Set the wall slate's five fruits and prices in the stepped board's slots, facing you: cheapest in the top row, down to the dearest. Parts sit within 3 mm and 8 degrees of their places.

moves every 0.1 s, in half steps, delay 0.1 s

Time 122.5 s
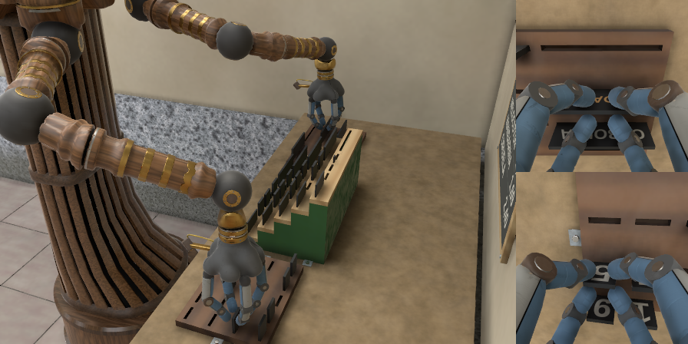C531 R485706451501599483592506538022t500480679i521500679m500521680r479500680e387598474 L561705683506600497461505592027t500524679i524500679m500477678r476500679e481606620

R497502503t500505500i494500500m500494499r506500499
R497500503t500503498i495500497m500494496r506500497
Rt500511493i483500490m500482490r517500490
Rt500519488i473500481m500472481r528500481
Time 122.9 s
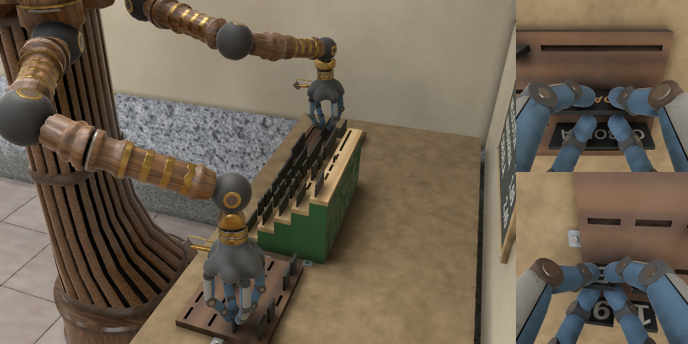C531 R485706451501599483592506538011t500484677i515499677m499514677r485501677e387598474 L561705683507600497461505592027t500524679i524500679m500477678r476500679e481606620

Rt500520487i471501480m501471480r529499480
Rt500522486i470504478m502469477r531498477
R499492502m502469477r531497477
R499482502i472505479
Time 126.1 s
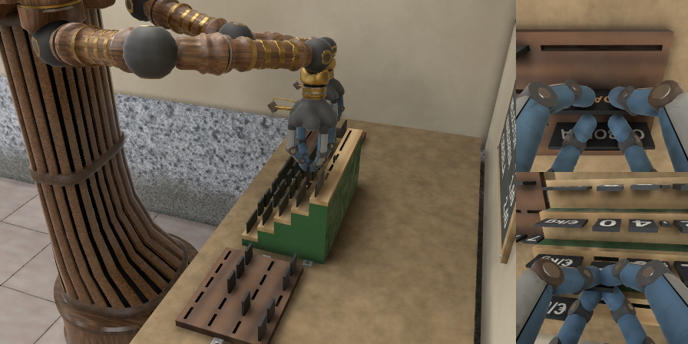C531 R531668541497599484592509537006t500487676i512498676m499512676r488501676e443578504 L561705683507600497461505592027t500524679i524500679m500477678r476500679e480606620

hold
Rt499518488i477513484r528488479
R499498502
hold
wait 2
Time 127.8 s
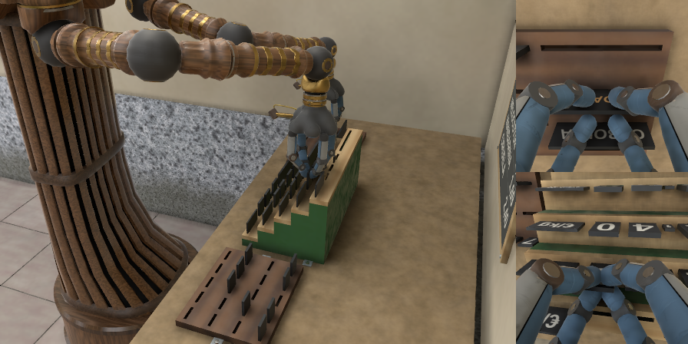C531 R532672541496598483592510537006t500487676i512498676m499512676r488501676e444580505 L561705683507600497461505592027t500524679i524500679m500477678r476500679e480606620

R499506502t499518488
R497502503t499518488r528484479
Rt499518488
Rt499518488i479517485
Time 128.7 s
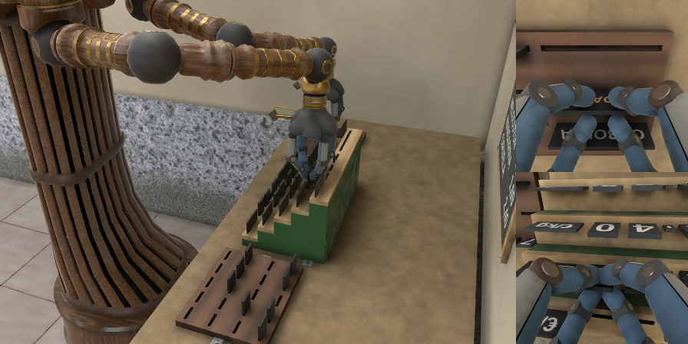C531 R532673541497598483592510537009t500484677i513497677m498513677r486501677e444580505 L561705683506600497461505592027t500524679i524500679m500477678r476500679e480606620

R496500502t500499499i502502499m501502499r498499499
Rt500498500i503502500m501503500
R499498502t500494501i508502501m502508501r493499501
Rt500492502i510503503m502510503r491498502
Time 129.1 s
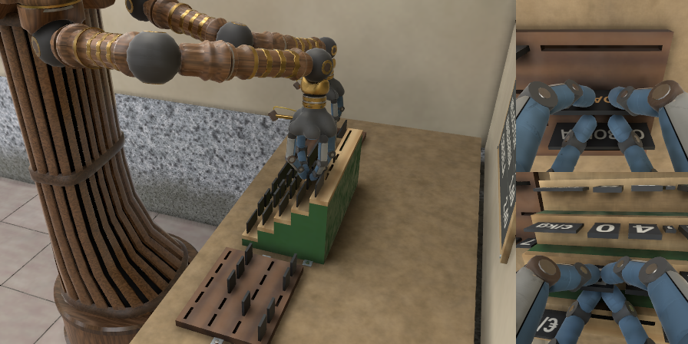C531 R532673541497598483592510537013t500482677i516498676m499515676r483501677e444580504 L561705683506600497461505592027t500524679i524500679m500477678r476500679e480606620

R499490502t500492502i510503503m502512503
R499480502t500497501i504501502m501513504r496499501
R499468502m500511503r498500501
R497454500m500501501
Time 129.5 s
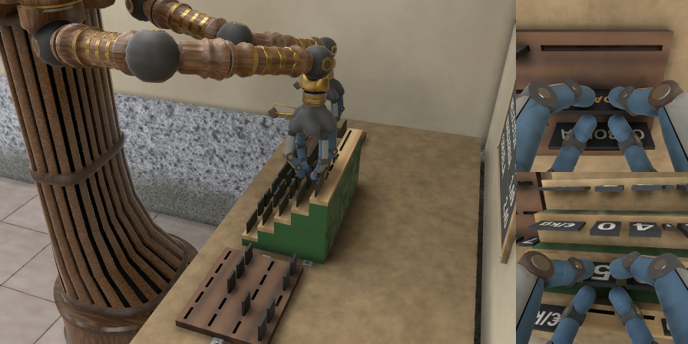C531 R532669541497598483592510537033t500475679i525500679m501528679r476500678e444579504 L561705683506600497461505592027t500524679i524500679m500477678r476500679e480606620

R486454488t500501500m499497500e490474496
R471466469m499495499
R457484446
R448498425503500500500e446504453
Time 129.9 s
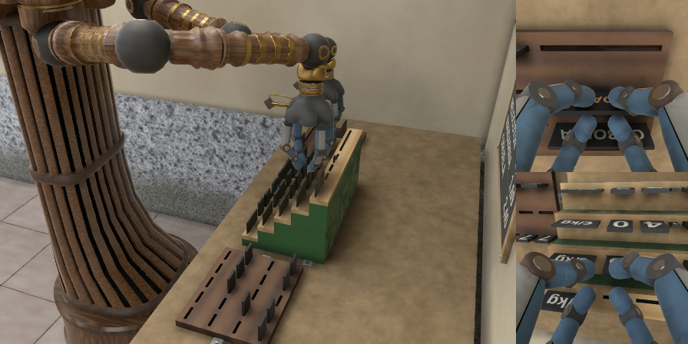C531 R526662534497598483592509537029t500476679i524500679m500525679r476500679e437574499 L561705684506600497461505592027t500524679i524500679m500477678r476500679e480606620

R447510411504500501500e436506449
R450516408506500500500e436514452
R456520411508500499500e436522455
R459524411508500499500e442528460
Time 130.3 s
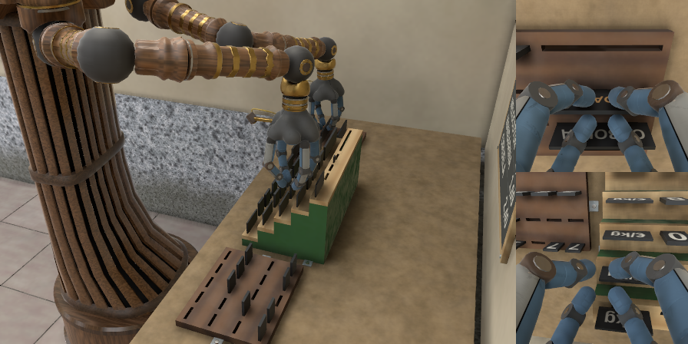C531 R516666515497599488592507538028t500476679i524500679m500524679r476500679e421575488 L561705683506600497461505592027t500524679i524500679m500477678r476500679e480606620

R463528409507500498500e445528465
R466532409507500498500
R470532407507500498500
R474536408507500498500e465542480
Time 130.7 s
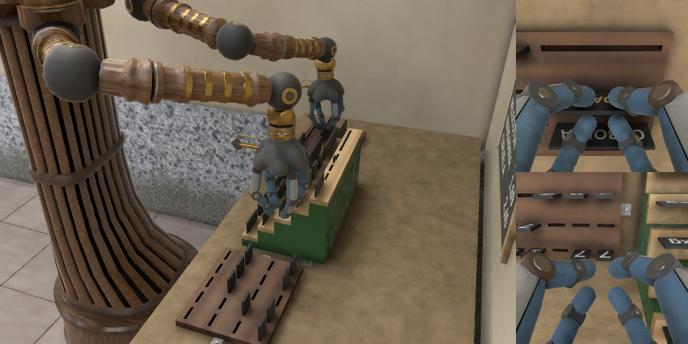C531 R508673494499600494592504538028t500476679i524500679m500524679r476500679e408582481 L561705683506600497461505592027t500524679i524500679m500477678r476500679e481606620

R476540410507498498500e473540485
R480542411506498500500e479540490
R484544412504500498500e490542494
R490550414e501544498
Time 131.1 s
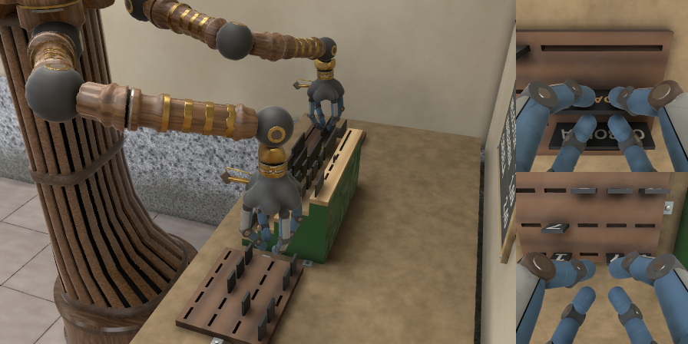C531 R504683474499600500592501539028t500476679i524500679m500524679r476500679e402590478 L561705683507600497461505592027t500524679i524500679m500477678r476500679e481606620

R493558420501500498500e511548502 Le503502503
R495566429e523552507
R499564449
R500558476
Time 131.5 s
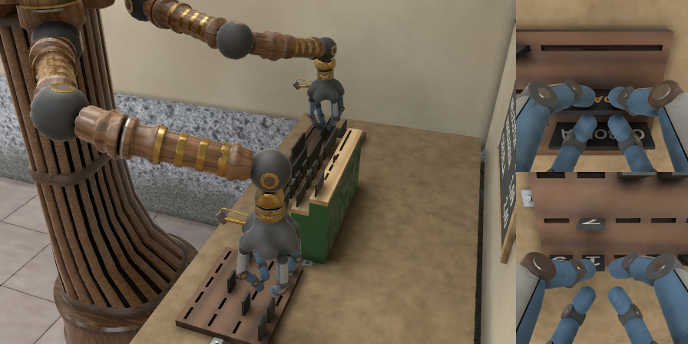C531 R503697458499600501592500539028t500476679i524500679m500524679r476500679e403600478 L562705683507600497461505592027t500524679i524500679m500477678r476500679e481605620

R500548494
R500532500
R497518503
R499506504
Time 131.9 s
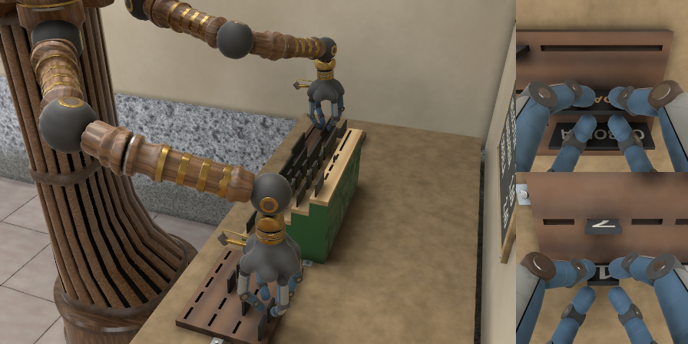C531 R503705457500600501592500539028t500476679i524500679m500524679r476500679e404606479 L561705683507600497461505592027t500524679i524500679m500477678r476500679e481605620

hold
hold
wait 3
R499496504
hold
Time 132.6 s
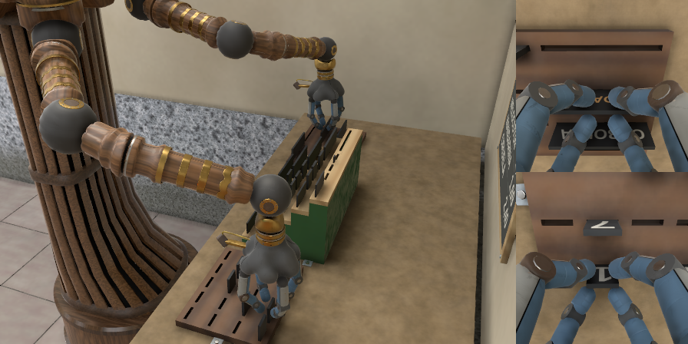C531 R503705457500600500592500539028t500476679i524500679m500524679r476500679e404606479 L561705683506600497461505592027t500524679i524500679m500477678r476500679e481605620

hold
hold
R497498503t500505500i495500500m500495500r505500500
R499502504
R500502503i494500500m500495500r505500500
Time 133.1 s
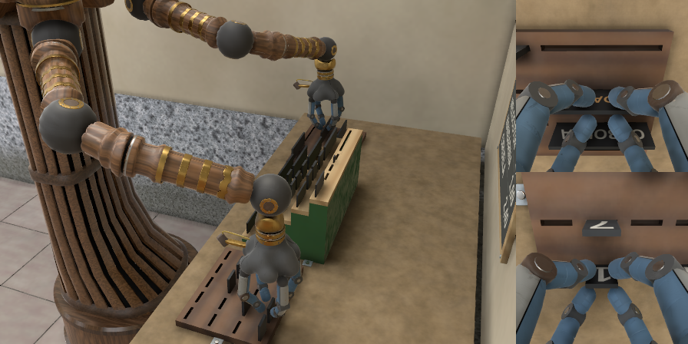C531 R503706457500600500592500539022t500480679i521500679m500521679r479500679e404606479 L561705683507600497461505592027t500524679i524500679m500477678r476500679e481605620

R499502502t500505500i494500500m500495500r506500500
Rt500502500i497500499m500497500r503500500
Rt500507496i489500494m500490494r511500494
Rt500514492i479500487m500479487r521500487
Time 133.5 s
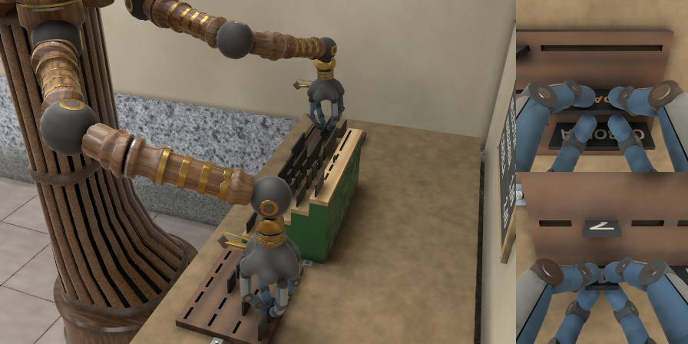C531 R503706457500600500592500539013t500484678i516500678m500517679r483500679e404606479 L561705683506600497461505592027t500524679i524500679m500477678r476500679e481605620

Rt500516490i477500485m500477485r523500485
Rt500519489i473502482m502474483r527498482
R499492504t500519488i473503481m502473482r528497480
R499482504r528497481
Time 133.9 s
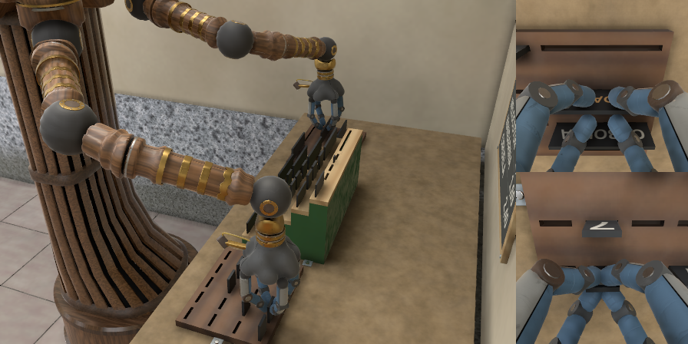C531 R503706457500600500592500539006t500487677i512498676m498513676r487502676e404606479 L561705683506600497461505592027t500524679i524500679m500477678r476500679e481605620

R500470503t500518488i475503482m503474482r527496481e511484502
R499452504t500517489i476503483m503476483r526496482
R496438510t500516489i477504484m503476484r525496483
R493432529t500516490i477504485m503477485r524495484
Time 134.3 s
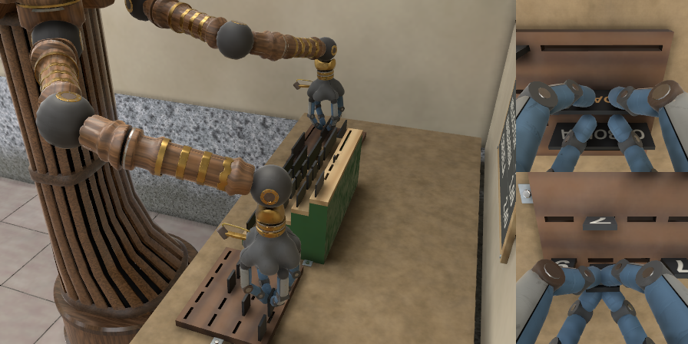C531 R503697458500600500592500539006t500487677i512498676m498513676r487502676e403600478 L561705683506600497461505592027t500524679i524500679m500477678r476500679e481606620

R491432553e491460495
R494434574i478504485m504478485e498456499
R496440587i478505485r524494484e502460501
R502444595
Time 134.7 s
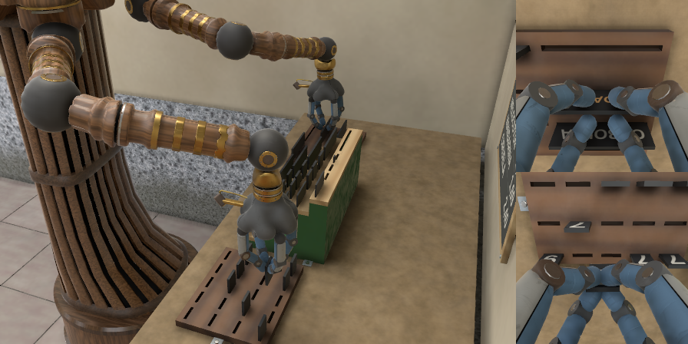C531 R502683472500600499592500539006t500487677i512498676m498513676r487502677e399590477 L561705683506600497461505592027t500524679i524500679m500477678r476500679e481606620

R505448597t500515490i479505486m504479486r523494485
R511454600e528478511
R515454598m505479487r522493485e535474515
R521456598e542476518
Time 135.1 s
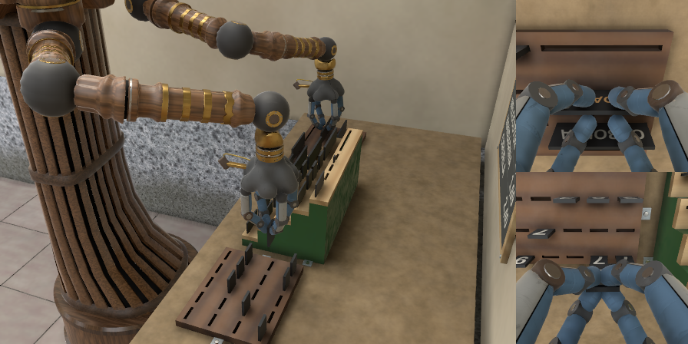C531 R505673493500600499592500539006t500487677i512498676m498513676r487501677e403583478 L561705683506600497461505592027t500524679i524500679m500477678r476500679e481606620

R525458599e548484521
R530460596500502500500i479506486r522492485e557482526
R533462596e562484530
R539464595e566490534
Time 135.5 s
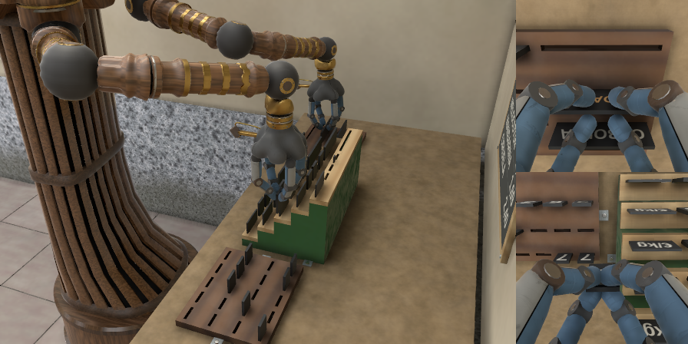C531 R512665513500600499592500538006t500487677i512498676m498513676r487501677e413578483 L561705683507600497461505592027t500524679i524500679m500477678r476500679e481606620

R543466594i479507486e568490538
R549466590t499515490m506480487r522491485e575492545
R551468587t499515490e577496549
R555470586t499515490e576498553
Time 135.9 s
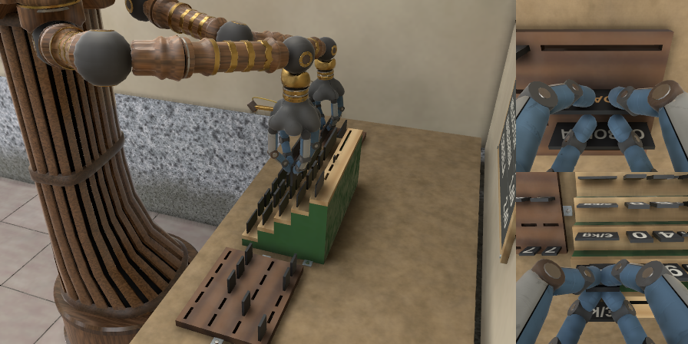C531 R523658533500600499592501538006t500487677i512498676m498513676r487501677e427575492 L561705683507600497461505592027t500524679i524500679m500477678r476500679e481606620

R559472584e576498559
R564472582e577500564
R568474578t499516490i479508486m506479487r523490485e577502570
R570480575e577508576
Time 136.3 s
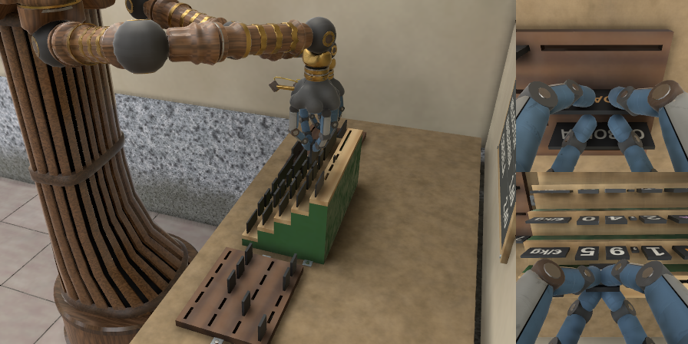C531 R537652550499600500592501538006t500487677i512498676m498513676r487501677e443574505 L561705683507600497461505592027t500524679i524500679m500477678r476500679e480606620

R571484568e573512577
R560492553e560514568
R546502538t499515490i479509486m507480487r522489485
R524520521
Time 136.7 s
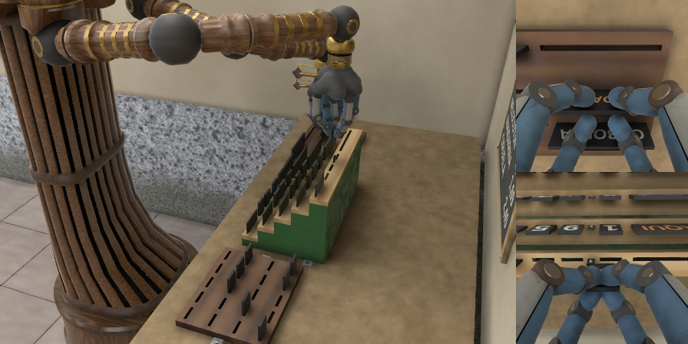C531 R551651561499600500592501538006t500487677i512499676m498513676r487501677e456575519 L562705684506600497461505592027t500524679i524500679m500477678r476500679e480606620

R508534509t499515491i480509487
R499534502
R497526500t499515491m507481488r521488486
R497514500500502500500
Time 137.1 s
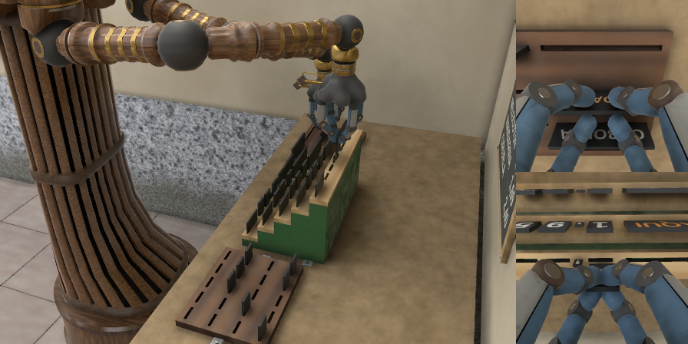C531 R552658562500600500592500538006t500487677i512499677m498513676r487501677e457580520 L561705683507600497461505592027t500524679i524500679m500477678r476500679e480606620

Rt499515490i481510487m508482488
Rt499514491i481510488r520488487
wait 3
R497498500t499514491i482510488m508483489r520487487
Rt499514491
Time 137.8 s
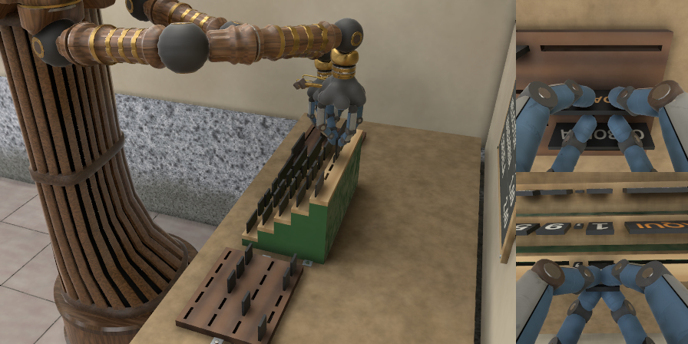C531 R552659562500600500593501538006t500487677i512499677m499513676r487501677e457580519 L561705683506600497461505592027t500524679i524500679m500477678r476500679e480606620

Rt499514491i482511488m509483489
Rt499514491
Rt499514491
Rt499514491
R497500500500498500500t499514491
R497504500502496501500t499514491
R497508500t499514491
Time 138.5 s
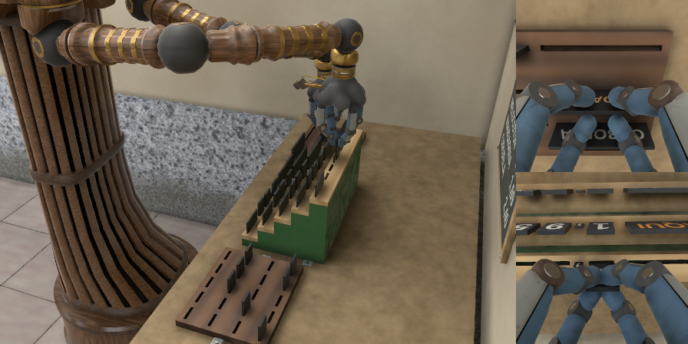C531 R552659562499600500592501539007t500487677i512499677m499513677r487501677e457581519 L561705683506600497461505592027t500524679i524500679m500477678r476500679e480606620

R499508502502500501500t499514491
R499508502t498514491i482512488m510483490e508508509
R499508502t498514491e508508509
R497508503t498514491e505510507
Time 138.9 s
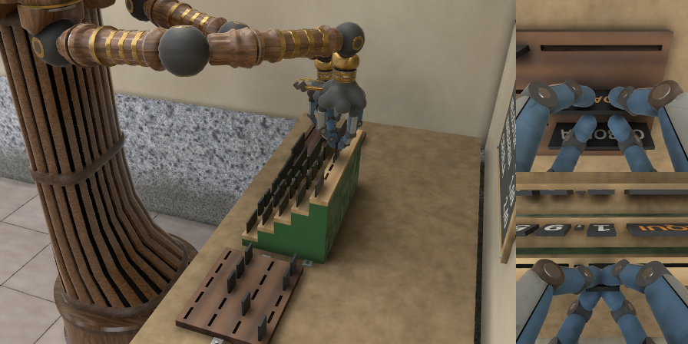C531 R552661562498600501592501539007t500487677i512499677m499513677r487501677e457582520 L561705683506600497461505592027t500524679i524500679m500477678r476500679e480605620

R497510503t498514491m510483489r519487487e505512507
R497506500t498514491
Rt498514491i483512488
Rt498514491
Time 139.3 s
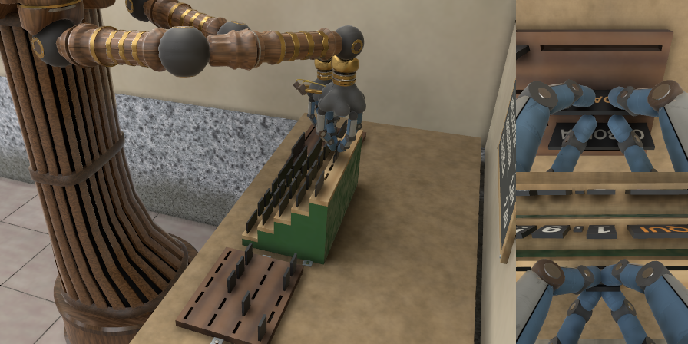C531 R552663562499600501592501539007t500487677i512499677m499513677r487501677e457582519 L561705683507600497461505592027t500524679i524500679m500477678r476500679e480606620

R499502502t498514491
Rt498514491i482512488
Rt499507496i491504495m504491495r510496494 L499500502t500495500i495500500m500504500r505500500
R497500503t500500501i499500500m500499500r501500500 L499502502
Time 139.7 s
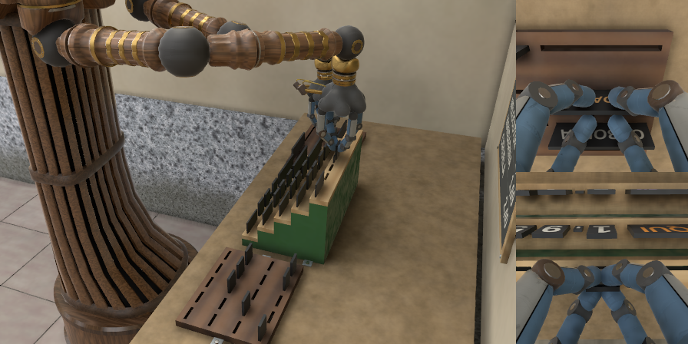C531 R552663562499600501592501539007t500487677i512499677m499513677r487501677e457582520 L561705683507600497461505592026t500523679i524500679m500477679r477500679e480606620

Rt500499500i501500500m500501500r499500500 L497504500t500495500i495500500m500504500r505500500
Rt500498500i502501500m501502500r499499500 L497504500t500494500i494500500m500505500r506500500
Rt500498499i502501499m501502499r498499499 L499502502i495500500r505500500
R497500500t500497500i503501500m501503500r498499500 Lt500499499i499500499m500501499r502500499
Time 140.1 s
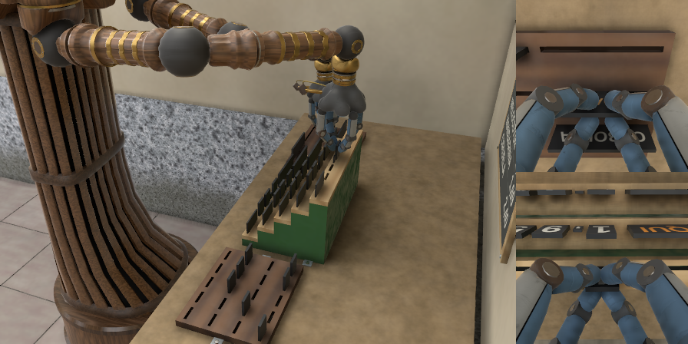C531 R552663562499600501592501539011t500484677i514498677m498515677r484502677e457582520 L561706683506600497461505592014t500516679i517500679m500482679r483500680e480606620

Rt500493500i508502501m502507501r493499500 L499500502t500492495i489500493m500511494r512500493
R497496503t500492501i510502502m502509502r491498501 Lt500486491i480500487m500520488r520501487
R497488503t500495501i508501501m501506501r493499501 Lt500485491i479500487m501521487r522501486
R497476503i504501501m500503501r497499501 L499496502t500484490i479498487m502522486r524502484
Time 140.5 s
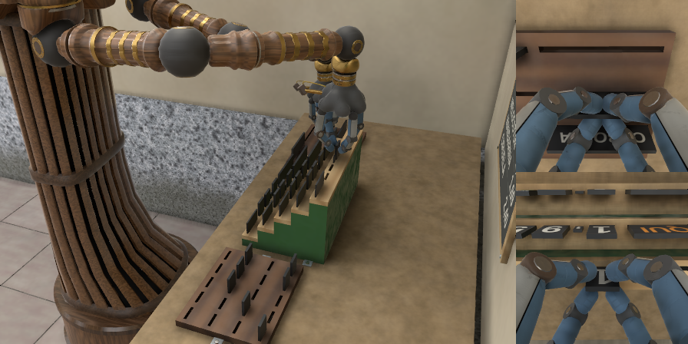C531 R552662562498600501592501539027t500477678i523500678m500523678r477500678e457582520 L561706683506600497461505592007t500513677i512502676m498486676r486499677e480607620

R494466498t500500501 L499488502
R487456491r500500501 L499476502r524503485
R471458472e477476477 L497462500i481497488
R450474451e460480454 L497446497
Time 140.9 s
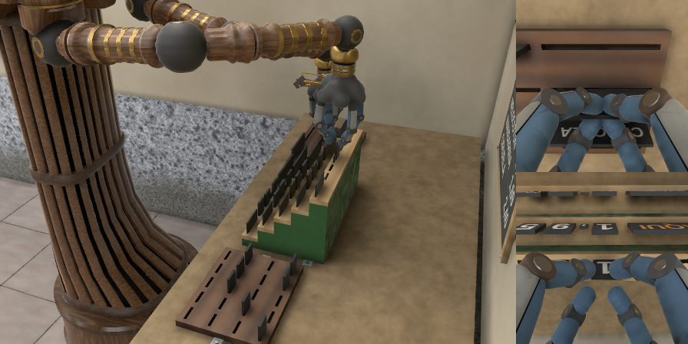C531 R550654559499600501592501539027t500476679i524500678m500523679r476500679e454577516 L562702683507600497461505592006t500513677i512502676m498487676r487498677e480604619

R435492435e448494438 L492432485i482497488m503520487r523504485
R427508425e439502433 L486422464
R425520424e435506435 L482424444t500486491i483496489r522505485
R427526425500498500500e436514439 L481428430
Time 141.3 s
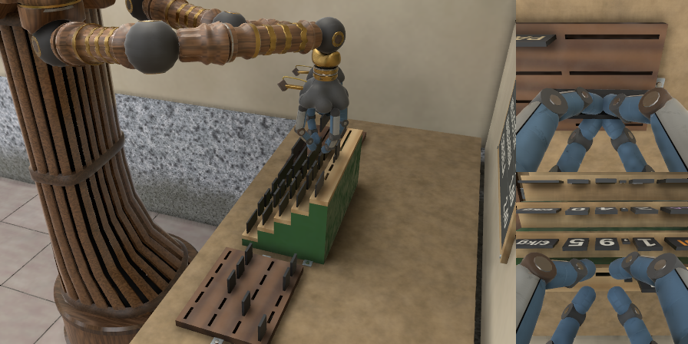C531 R535656544499600501592500539027t500476679i524500678m500523679r476500679e439575501 L559686676507600497461505592006t500513677i512502676m498487676r487498677e474595614

R429532427e435518443 L483436422
R429536430e434518448 L486442416502500501500
R430538431e433518452 L489446413r522506485
R430540431e436520457 L491450410500500503500
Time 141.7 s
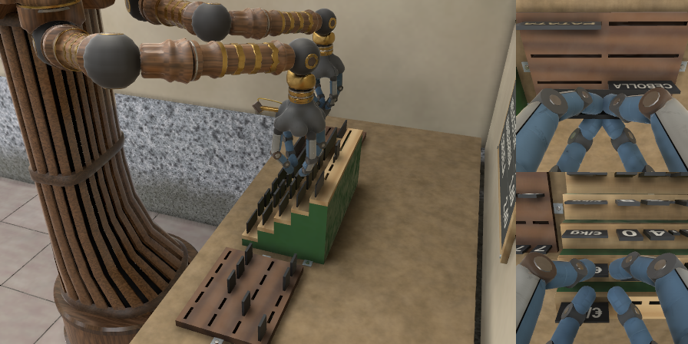C531 R519663527500600501592500540027t500476679i524500678m500523679r476500679e423578489 L556673657507600498461504592007t500513677i512502676m498487676r487498677e463588605

R432544432e438526462 L492456408i483495489m504519487r522507485
R433546434498500499500e434526463 L497456407
R435550435e435526467 L498460405499500502500
R433552436e437526472 L502462403500500503500
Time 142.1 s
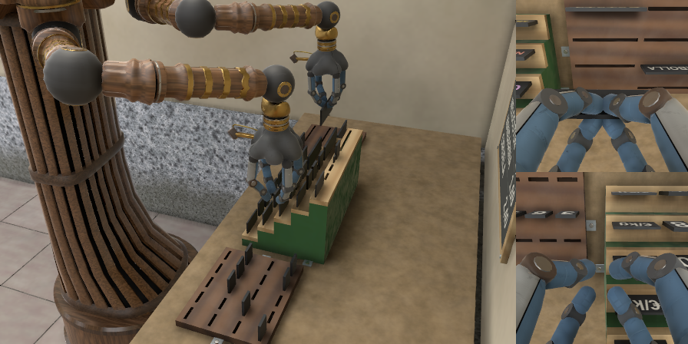C531 R504674512500600500592500540027t500476679i524500678m500523679r476500679e407582480 L555664637505600499461503592006t500513677i512501676m498487676r487499677e454583600

R436556439e442532476 L506466402
R438562440e446534479 L509470404
R444566443 L511472403499500502500t499485491i483494490m504520488r522508485
R448572450 L513474403
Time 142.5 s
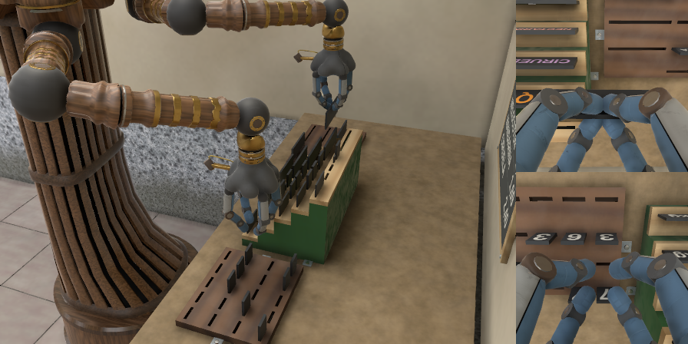C531 R491688499500600500592500540027t500476679i524500678m500523679r476500679e393589475 L556657614504600499460502592006t500513677i512501676m498487676r487499677e450582599

R461572463 L516480403e513502506
R477564480 L518486404e521502510
R490550494 L520494416t499486491i484493490m505518488r521509486e531508514
R496536502 L518506434t499486491i485493491e528516514
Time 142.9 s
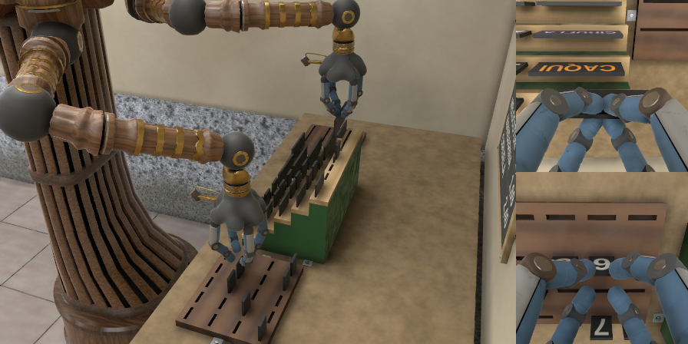C531 R485703493500600501592500540027t500476679i524500678m500523679r476500679e388597474 L560654593503600500460501592007t500513677i512501676m498487677r487499677e453583600

R500518503 L513514458t499487492i486493492m505517489r520510487e525518511
R499506504 L504518480t499487492e517514507
L500516497498500499500t499487492r519510487
Lt499487492i487493492m505516490
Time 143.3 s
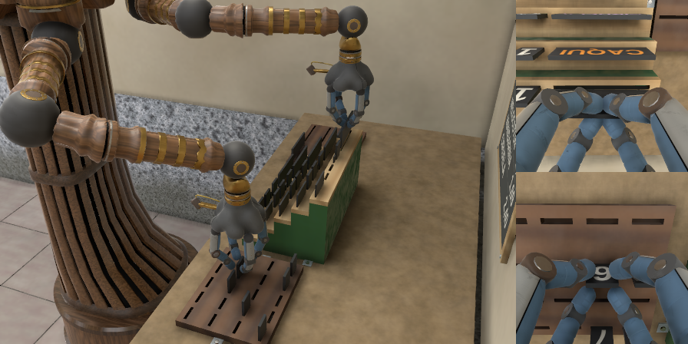C531 R485706493500600500592500540027t500476679i524500678m500523679r476500679e389599474 L562658587503600500460502592007t500513677i512501676m498487676r487499677e456585601

hold
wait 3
Lt499487492i487492492m506516490r519511487
R500496503
Lt499487492r519512487
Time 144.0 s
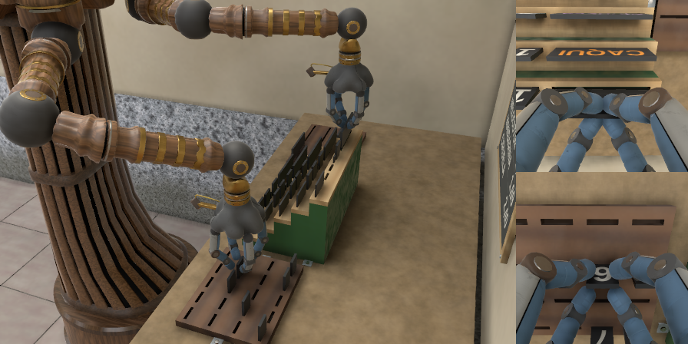C531 R486705493500600500592500540027t500476679i524500678m500523679r476500679e389599474 L562658587504600499460502592007t500513677i512501676m499487677r487499677e455585601

L499498502t499487492i488492493
Lt499487492
Lt499487492i488491493
Lt499487492
L498500506499500502500t499487492m507516490
L499504507t499487492
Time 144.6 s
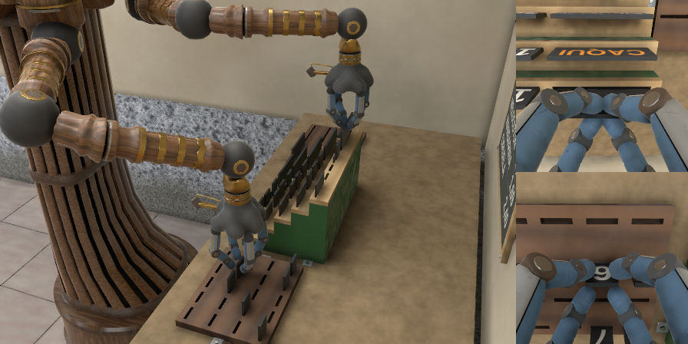C531 R486705493500600500592500540027t500476679i524500678m500523679r476500679e389599474 L562658587504600499460502592007t500513677i512501676m499487677r487499677e456585601

L500506506497500500500t499487492
L499508504t498487492
L497508503t498487492
R497498503 L496510502t498487492
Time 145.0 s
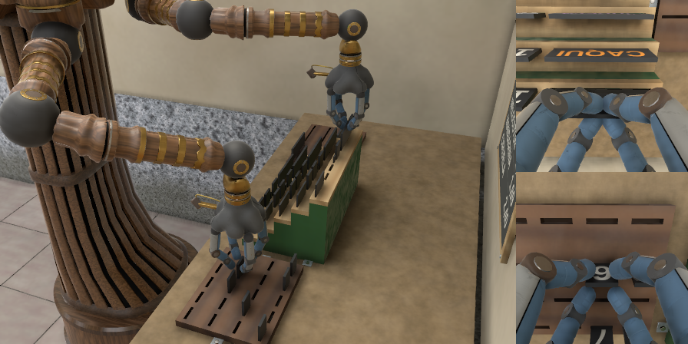C531 R486705493500600500592500540027t500476679i524500678m500523679r476500679e389599474 L562660587503600498460503592007t500513677i512501677m499487677r487499677e456586601

L497510503t498487492
L499508502t498487492
Lt498487492i488490493
Lt498487492
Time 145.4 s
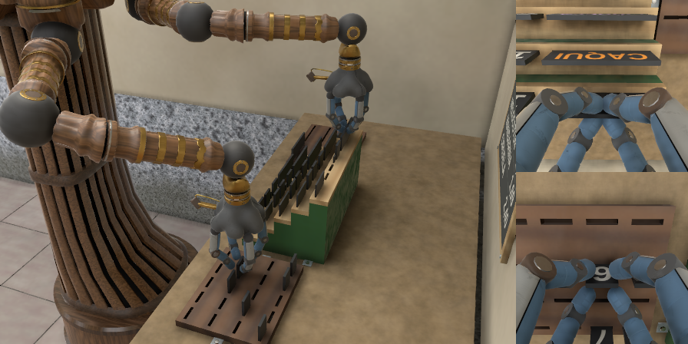C531 R486705493500600500592500540027t500476679i524500678m500523679r476500679e389599474 L562662587503600498460503592007t500513677i512501677m499487676r487499677e456587601

Lt498487492
Lt498487492
Rt500503500i498500501m500498501r503500500 Lt499490494i491493495m504512493r514504491
R500500503t500505500i493500501m500496501r505500500 Lt500497498i497497498m502504498r505503497
R500502503t500505500i496500500m500495500r506500500 L497498503t500501500i501500500m500499500r499500500
R499504504t500505500i494500500m500494500r506500500 Lt500501500
